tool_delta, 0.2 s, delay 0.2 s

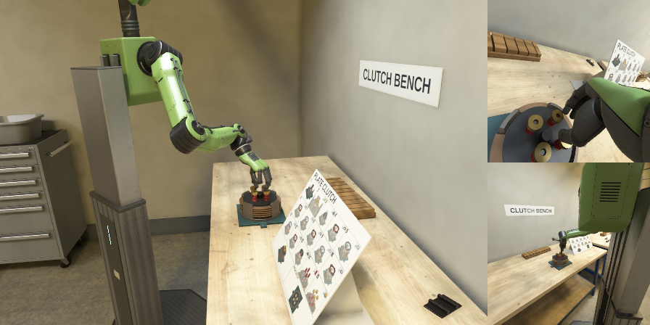R 41 514 1245, 4 100 -1, 73 -3 -68, 26, tips 15 26 124, 24 67 125, 6 67 125, -10 40 66. Base. Camera 646, -2 32 95, 100 5 0

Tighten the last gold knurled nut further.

R514510500499500475501t500500500i500500500m500501500r500500500 B500500500
